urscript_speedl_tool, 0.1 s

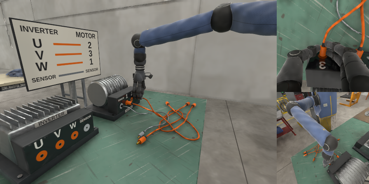R 12 308 887, 1 100 0, -44 0 -90, 12, tips 0 -18 175, 15 14 177, -15 19 178. Base. Camera 389, 0 30 95, 100 -1 0

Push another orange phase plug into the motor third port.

speedl(in_tool([-0.022, 0.000, 0.004, 0.00, 0.00, 0.00]), a=5)
rq_move(255)
set_thumb([0.000, 0.000, 0.000])
set_index([0.000, 0.000, 0.000])
set_middle([0.000, 0.000, 0.000])
set_base([0.000, 0.000, 0.00])
